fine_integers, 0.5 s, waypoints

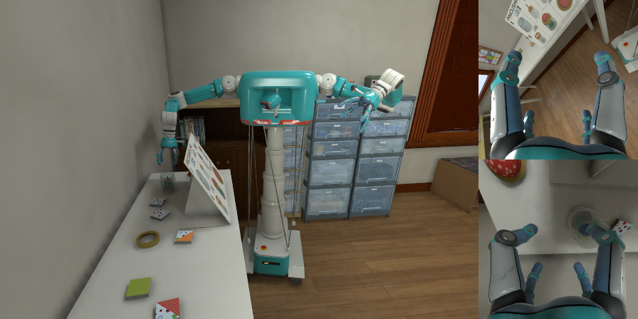R 442 -527 121, 14 -9 -99, 88 -45 17, 83, tips 0 -48 123, 48 0 123, 0 48 123, -48 0 123. L 484 301 358, 26 -69 -67, -96 -27 -10, 126, tips 0 73 123, 73 0 123, 0 -73 123, -73 0 123. Base. Camera 1549 1 562, -93 -14 -35, -14 99 -2
44153,-52728,12054,25472,15569,1094,8286,0,-4828,12295,4789,0,12289,0,4798,12297,-4806,0,12310,48383,30115,35850,19942,-15792,9699,12610,0,7271,12312,7281,0,12307,0,-7281,12307,-7278,0,12309,0,0,0

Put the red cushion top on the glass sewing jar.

34877,-47728,10140,26009,16009,630,8381,0,-4861,12293,4856,0,12284,0,4889,12287,-4851,0,12301,48416,30186,35821,19951,-15783,9702,12610,0,7274,12311,7282,0,12307,0,-7282,12307,-7282,0,12307,23,-3,3
